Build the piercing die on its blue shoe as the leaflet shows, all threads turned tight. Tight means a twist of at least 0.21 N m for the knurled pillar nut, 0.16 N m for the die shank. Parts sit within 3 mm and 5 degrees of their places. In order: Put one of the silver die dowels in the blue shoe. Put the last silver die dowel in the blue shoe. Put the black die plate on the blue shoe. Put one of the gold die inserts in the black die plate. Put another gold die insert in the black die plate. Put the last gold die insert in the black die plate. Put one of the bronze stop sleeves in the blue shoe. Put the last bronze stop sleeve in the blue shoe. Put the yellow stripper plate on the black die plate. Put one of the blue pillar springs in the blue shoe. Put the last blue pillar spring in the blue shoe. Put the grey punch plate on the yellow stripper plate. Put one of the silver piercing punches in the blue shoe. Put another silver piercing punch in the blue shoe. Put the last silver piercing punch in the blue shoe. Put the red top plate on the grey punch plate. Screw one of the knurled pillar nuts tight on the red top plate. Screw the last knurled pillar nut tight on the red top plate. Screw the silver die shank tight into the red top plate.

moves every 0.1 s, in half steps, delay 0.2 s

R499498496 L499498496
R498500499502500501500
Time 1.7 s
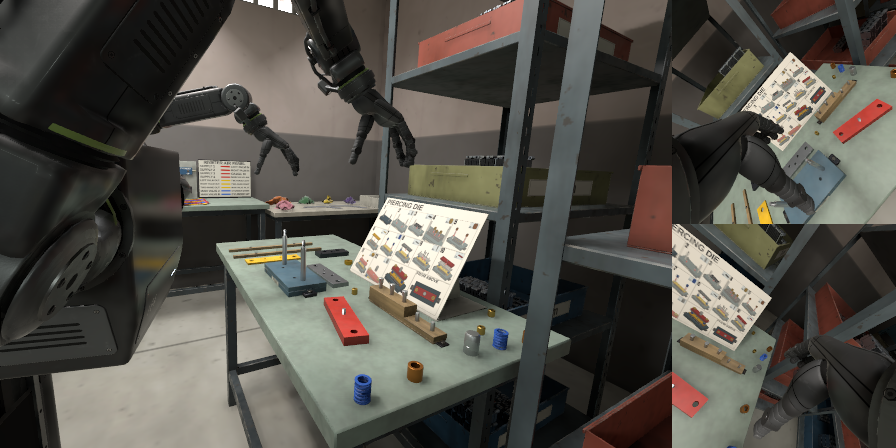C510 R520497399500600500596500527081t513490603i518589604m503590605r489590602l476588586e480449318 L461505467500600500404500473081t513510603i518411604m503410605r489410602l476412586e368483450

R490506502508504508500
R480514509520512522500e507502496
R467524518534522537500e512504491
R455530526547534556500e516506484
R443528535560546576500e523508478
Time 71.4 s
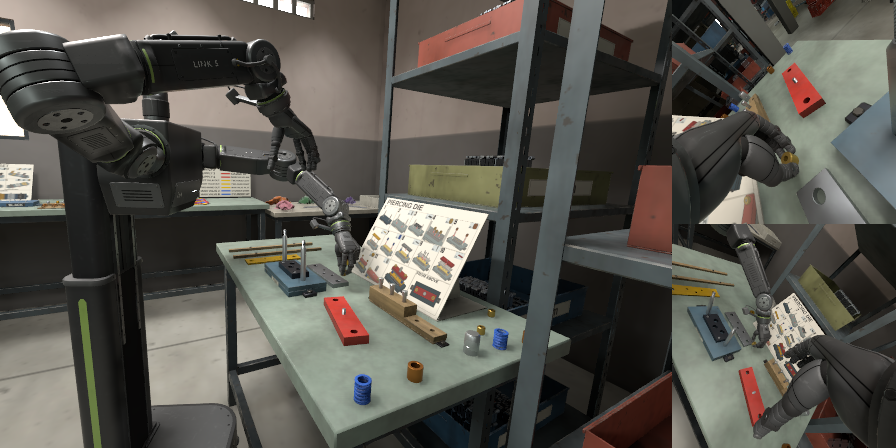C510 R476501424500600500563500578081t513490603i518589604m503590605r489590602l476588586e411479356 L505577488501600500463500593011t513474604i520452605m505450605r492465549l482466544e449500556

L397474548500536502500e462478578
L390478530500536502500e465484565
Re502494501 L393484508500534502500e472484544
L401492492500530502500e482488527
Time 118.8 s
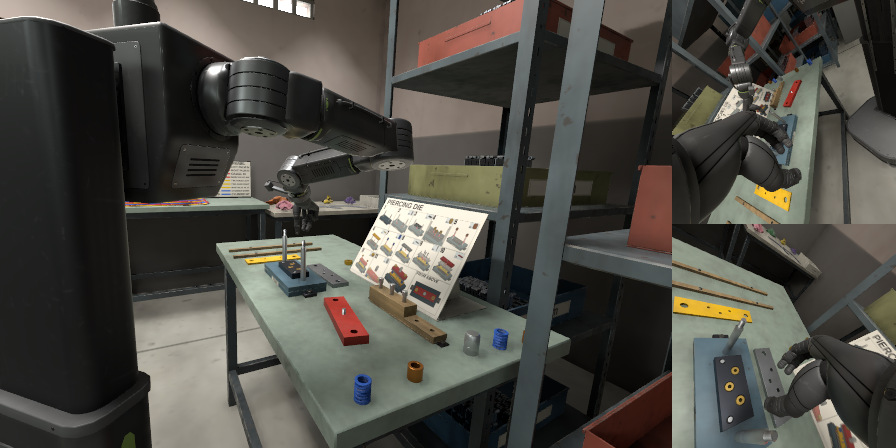C510 R480546493495600503540499591039t513513605i520565605m505565605r492534556l482533550e534486423 L385516499502600502407501538028t513481604i521441606m505440606r492466556l482467550e310469458

R616494428504542509500
R616504428506542509500
R616510428506542507500
R616512428506540507500
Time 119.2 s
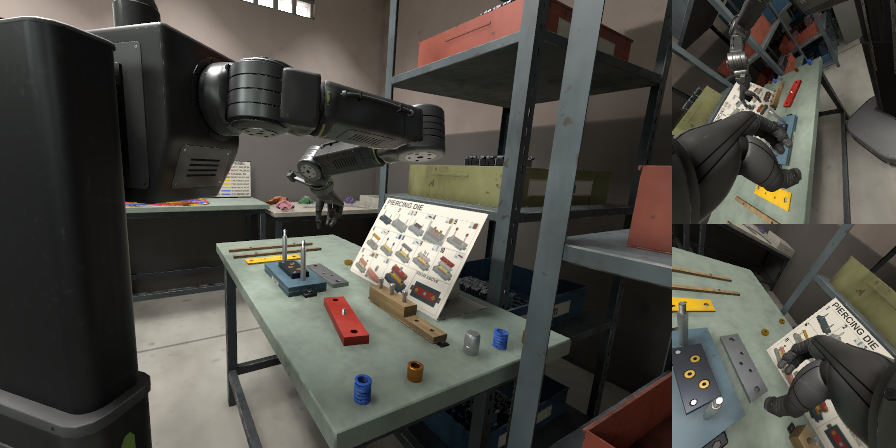C510 R499543481491599507561500580039t513513605i520565605m505565605r492534556l482533550e544484405 L385516499502600502407501538028t513481604i521441606m505440606r492466556l482467550e310469458

R616512428506540507500
R614512428508540506500
R612514427508542506500
R612518429509542504500
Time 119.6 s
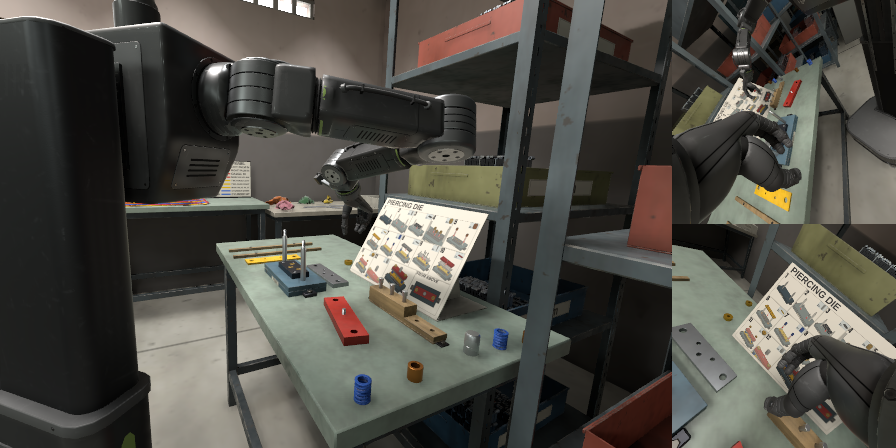C510 R518545469489598514578500563039t513513605i520565605m505565605r492534556l482533550e548484385 L385516499502600502407501538028t513481604i521441606m505440606r492466556l482467550e310469458

R612522429509542504500
R610526429509540504500
R610530429509540504500
R608534430509540502500
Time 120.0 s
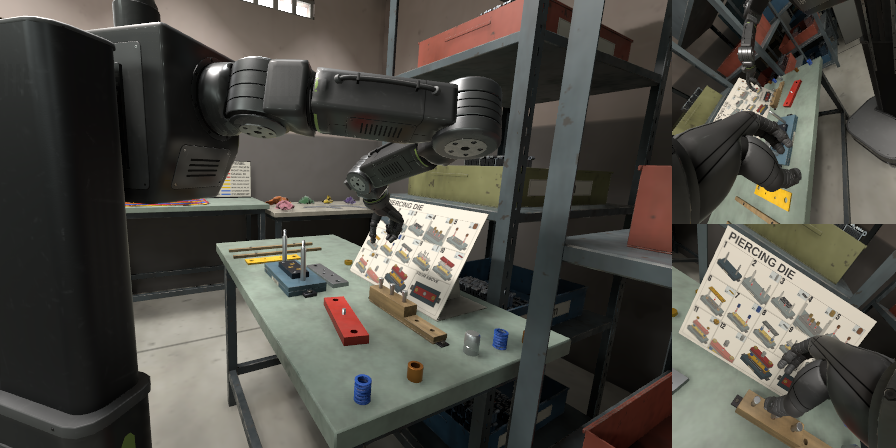C510 R537548457490597522591500542039t513513605i520565605m505565605r492534556l482533550e547481369 L385516498502600502407501538028t513481604i521441606m505440606r492466556l482467550e310469458

R608538430509542502500
R607540432511542501500
R607542432510542500500
R604542431510540500500
